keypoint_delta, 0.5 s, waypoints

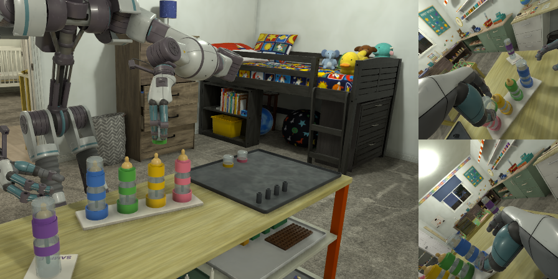R -408 406 942, 97 25 7, 7 0 -100, 73, tips 21 11 153, 30 105 155, 6 104 154. L -142 284 1085, 0 100 1, -16 -1 99, 32, tips 22 -31 153, 30 -82 154, 6 -85 154. Base. Camera 509, 1 27 96, 100 -4 0

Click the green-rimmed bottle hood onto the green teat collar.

R500500500500500504501500495t500500500i500501500m500500500 L427503419505500483494499513t502467489i499520493m501514495 B500500500
